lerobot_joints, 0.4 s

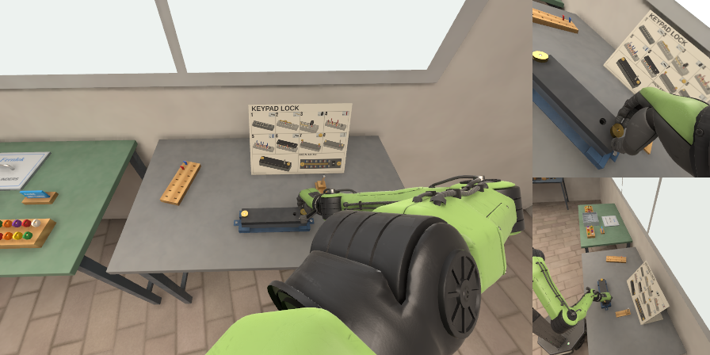R joints -46 61 111 -42 85, 287 -443 79, 1 0 -100, 85 -52 1, 27, tips 15 26 124, 24 67 126, 7 68 125, -10 41 65. Torso joints 889. Base. Head -46 52. Camera 102 -55 787, 43 -45 -78, -72 -70 0
{"j1.pos": -46.1, "j2.pos": 61.0, "j3.pos": 111.2, "j4.pos": -42.4, "j5.pos": 85.0, "grip.pos": 28, "thumb_x.pos": 14.7, "thumb_y.pos": 26.0, "thumb_z.pos": 124.4, "index_x.pos": 23.8, "index_y.pos": 67.4, "index_z.pos": 125.7, "middle_x.pos": 6.5, "middle_y.pos": 68.1, "middle_z.pos": 125.3, "ring_x.pos": -9.9, "ring_y.pos": 40.5, "ring_z.pos": 65.4, "t1.pos": 888.5, "forward.pos": 0.0, "left.pos": 0.0, "turn_left.pos": 0.0, "pan.pos": -45.8, "tilt.pos": 51.6}

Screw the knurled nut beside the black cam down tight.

{"j1.pos": -51.9, "j2.pos": 70.0, "j3.pos": 102.4, "j4.pos": -11.0, "j5.pos": 64.1, "grip.pos": 5, "thumb_x.pos": 15.8, "thumb_y.pos": 36.6, "thumb_z.pos": 122.5, "index_x.pos": 23.3, "index_y.pos": 60.0, "index_z.pos": 124.2, "middle_x.pos": 6.1, "middle_y.pos": 61.9, "middle_z.pos": 123.8, "ring_x.pos": -9.9, "ring_y.pos": 40.5, "ring_z.pos": 64.3, "t1.pos": 887.6, "forward.pos": 0.0, "left.pos": 0.0, "turn_left.pos": 0.0, "pan.pos": -45.7, "tilt.pos": 51.5}
